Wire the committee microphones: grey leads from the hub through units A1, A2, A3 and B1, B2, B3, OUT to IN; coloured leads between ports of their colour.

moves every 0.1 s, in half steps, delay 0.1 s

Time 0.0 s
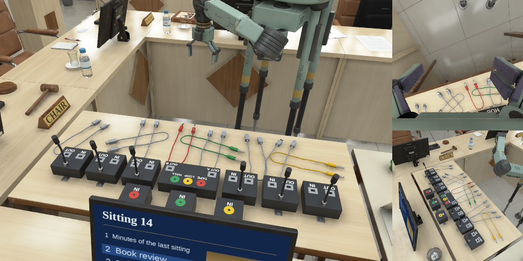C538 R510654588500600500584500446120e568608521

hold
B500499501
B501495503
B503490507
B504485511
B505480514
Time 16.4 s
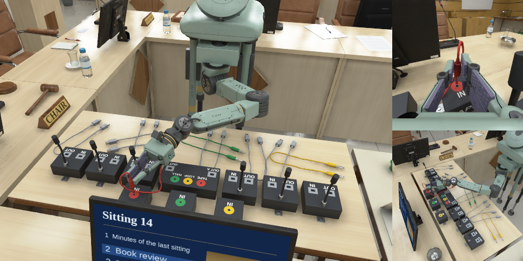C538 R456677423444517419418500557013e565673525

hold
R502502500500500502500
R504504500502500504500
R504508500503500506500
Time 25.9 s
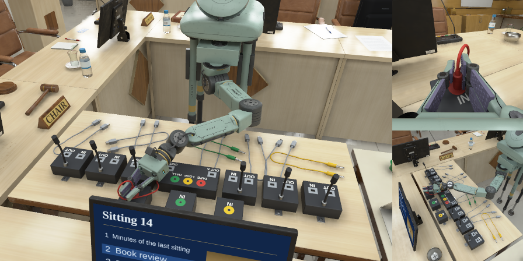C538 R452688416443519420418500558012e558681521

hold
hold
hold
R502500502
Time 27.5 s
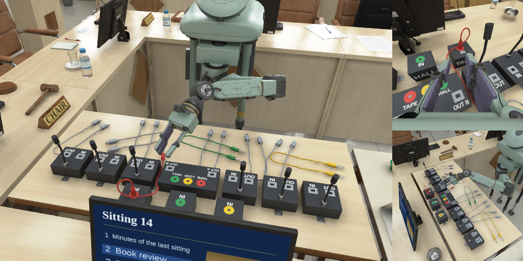C538 R482672454454553428416500554032e586661543

R584494569529488483500e531492535
R586500565529486483500e527494534
R588504561529484483500e526482540
R588504563531484485500e521490532
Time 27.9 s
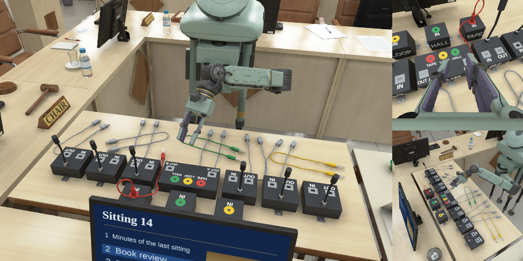C538 R500671468468571437411500545032e592658552

R592508562533484485500e522506524
R592510560531484487500e521500528
R592510560531482487500e521488538
R593510558533482487500
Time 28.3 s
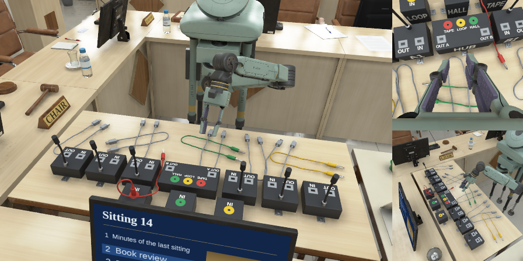C538 R523673483484587453405500532032e598658559

R593512556533484489500
R593514554533484491500
R595516550533484491500
R595518550533484491500e514484545
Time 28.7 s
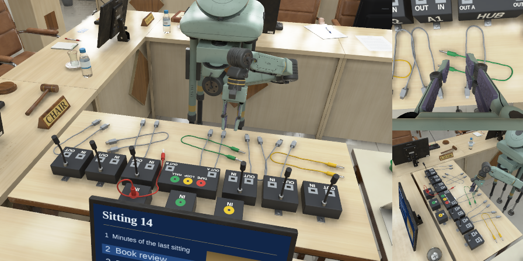C538 R540676493493596471402500522032e602656568

R597518550534482493500e514486549
R595518548532482493500
R588518543530486495500
R578516537528488498500
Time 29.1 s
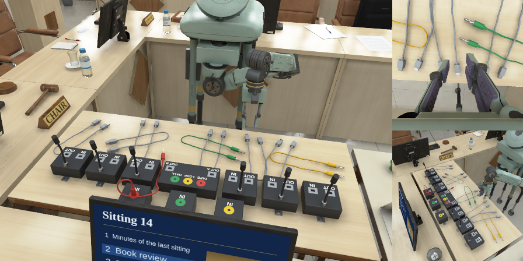C538 R560680503499600493401500510032e605655577

R561512529522490498500
R544510522516492499500
R523504512508494497500
R508502503504498498500
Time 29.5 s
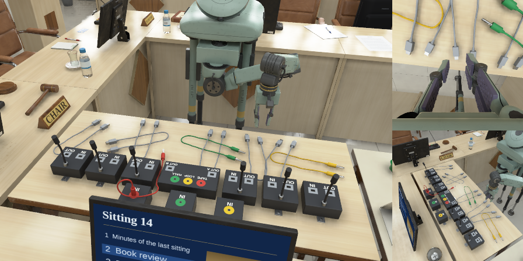C538 R570682508500600505400500504032e606656580

hold
hold
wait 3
R498500500
hold
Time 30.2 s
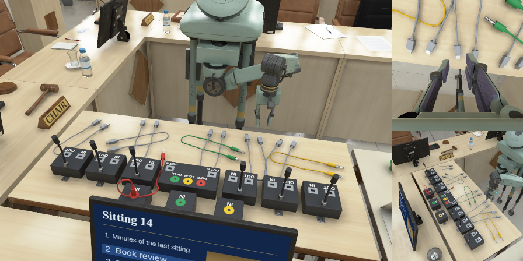C538 R570682508501600505400501504032e606655580

hold
hold
R500512496506498499500
R501526490514496501500
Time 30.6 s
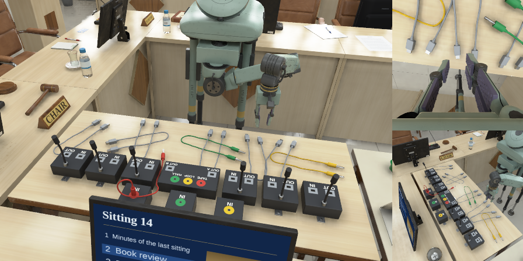C538 R570683508501600507400501504032e606655579

R503540486522494500500e485496465
R503550484526492500500e481490464
R501562486524494500500e485500465
R501570490518496500500
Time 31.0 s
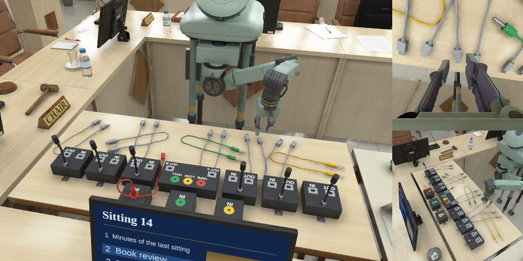C538 R570694504500597525400500499032e603655571

R502560496510498499500
R500540500504500500468
R500522502
R500510500500500500500
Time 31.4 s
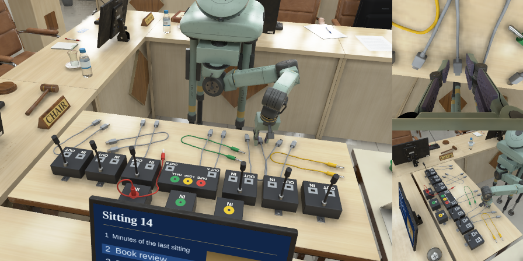C538 R570704504500595530400500499028e603659569

hold
hold
hold
hold
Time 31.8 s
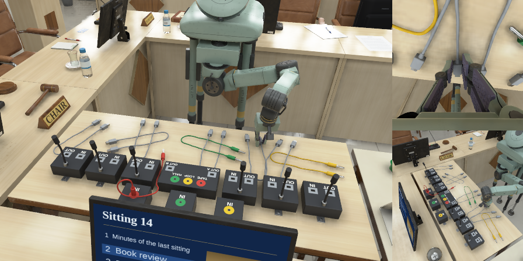C538 R570704504500595530400500499017e603659569

hold
R502484500492500499500
R502464500484502499500
R500442498476502500500
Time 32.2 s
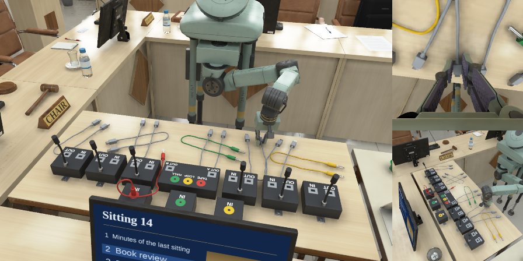C538 R570700504500597524400501499017e604658571

R499436494472502500500
R499442484468502501500e511498529
R500454476464504501500e514508527
R501472468464504501500e514510527
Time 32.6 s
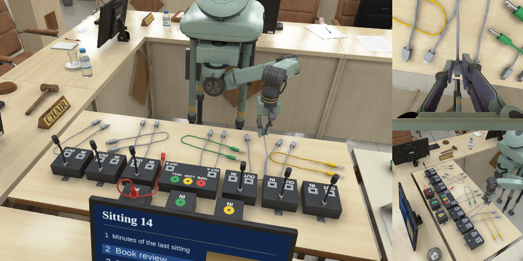C538 R570688501500600501400500501017e606656578

R501480462462502501500e514514525
R500486458462502501500
R498488458462502501500
R498488458462502501500
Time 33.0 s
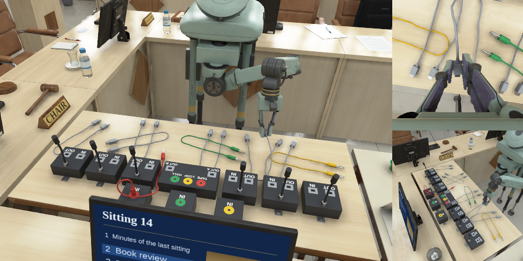C538 R570684492499596473400500503017e609659583

R500488458462504501500
R500486456462504501500
R500486456462504501500
R500488452460504501500
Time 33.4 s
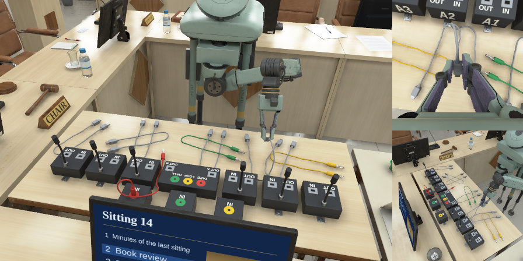C538 R570681481498583444400501505017e612666587

R499488448462504503500
R499488444462506503500
R499490440462506503500
R500492432462508503500
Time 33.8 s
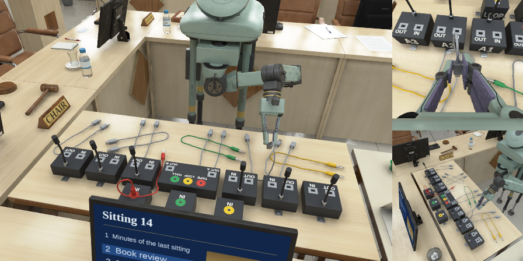C538 R570679471494567426400500509017e615675587

R499492424464510503500
R499498418464510505500
R499504416464510505500
R497516422468508505500
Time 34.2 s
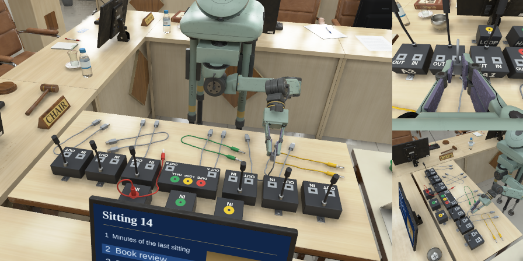C538 R570679451485543411401500517017e615688581

R494526428472506504500
R493532444478502504500
R493532464486500503500
R496520482492500503500
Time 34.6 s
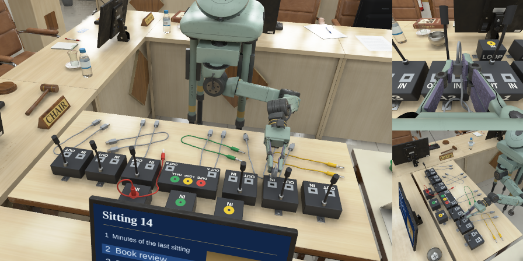C538 R568684441482530406402500519017e612701575

hold
hold
R500500500
hold
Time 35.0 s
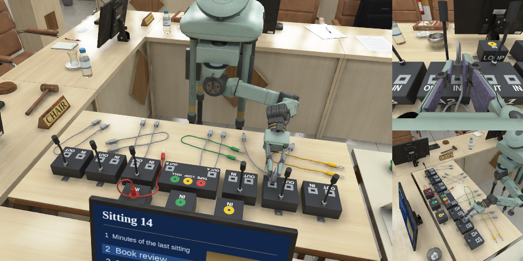C538 R568685441482529406402500519017e612702575

hold
hold
hold
hold
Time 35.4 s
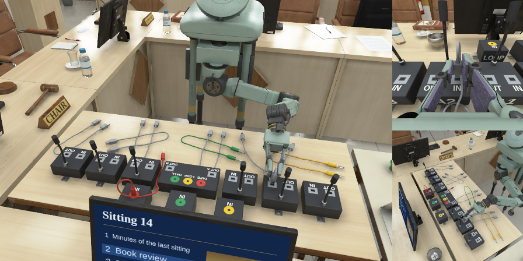C538 R568685441482529406402500519017e612702575

hold
hold
hold
hold
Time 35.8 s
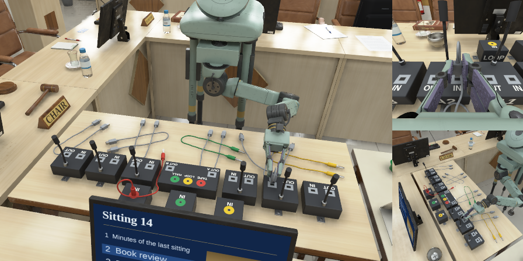C538 R568685441482529406402500519017e612702575

hold
hold
hold
hold
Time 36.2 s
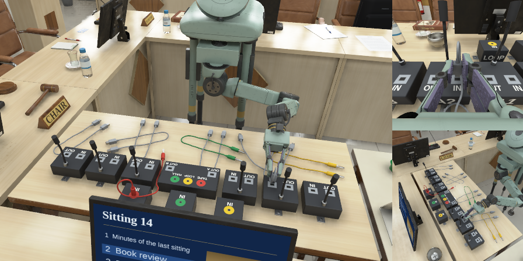C538 R568685441482529406402500519017e612702575

hold
hold
hold
hold
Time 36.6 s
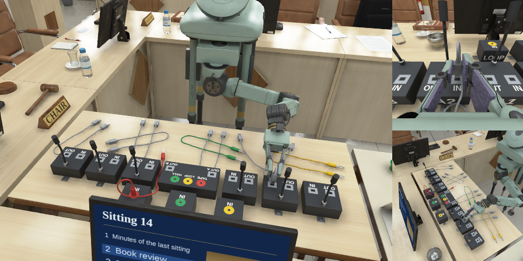C538 R568685441482529406402500519017e612702575

hold
hold
R502504500504500500500
R502510500506500499500
R502512500
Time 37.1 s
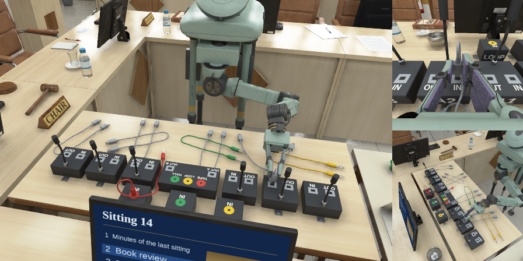C538 R569686441482531407402500519017e612701575

R500512500
R500512500
R500512500
R500512500
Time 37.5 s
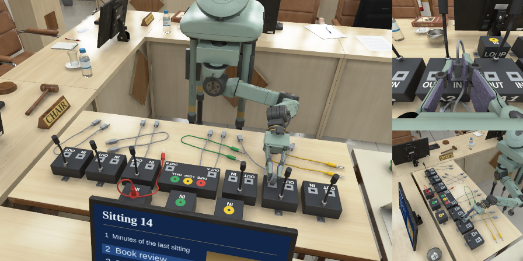C538 R568688441482531407402500519017e612703575

R500516500
R502518498
R502520498504500500500
R502520498506500499500
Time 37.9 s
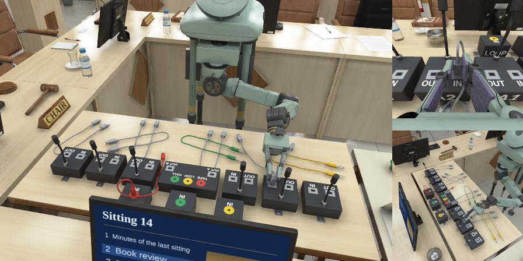C538 R568689441482530406402500519017e612704575

R502524496508500499500
R500528496
R500532496510498499500
R502536496
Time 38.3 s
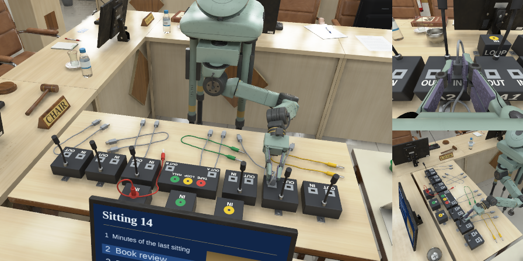C538 R568690441482531407402499519017e612705575

R502532496510500497500
R502538496512500497500
R502542496514500497500
R500506496500500500500
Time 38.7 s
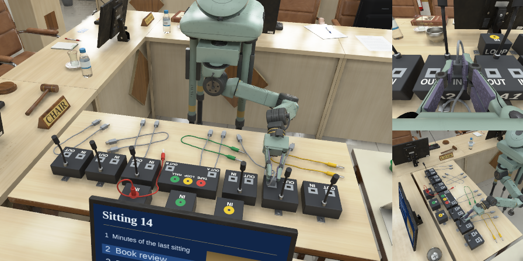C538 R568691441482531407402500519017e612705575

hold
R500504496
hold
hold
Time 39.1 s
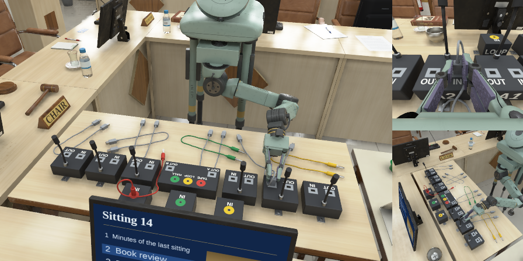C538 R568691441482531407402499519017e612705575

hold
hold
R500506496
R500508496
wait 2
R500502496
R500496496502500500515
hold
R500498496
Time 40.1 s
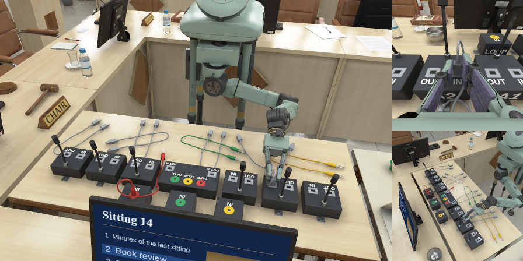C538 R568690440482532407402499519024e612704575

hold
R500500504
R504492518
R507484536502500500500
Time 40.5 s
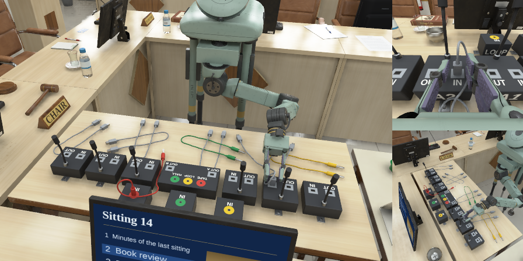C538 R569690442482531407402499519032e612705576

R513476555506502497500
R518472569510504497500
R528474570518508496500
R534478569528514494500
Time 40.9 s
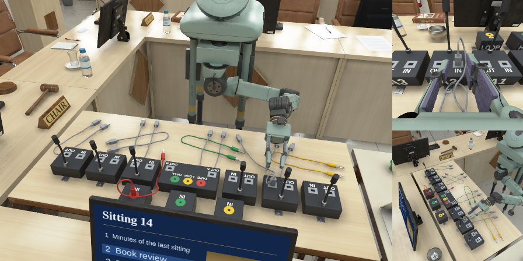C538 R574684457479541411403500523032e616699586

R538482563531518491500
R535486555531520491500
R535490551531518491500
R532492549531516489500
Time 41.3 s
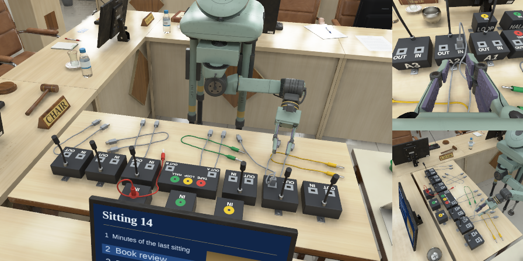C538 R581681469472561426406500535032e617689591

R530494546533514487500
R528498542533512485500
R526498540533510485500
R525500538535508485500
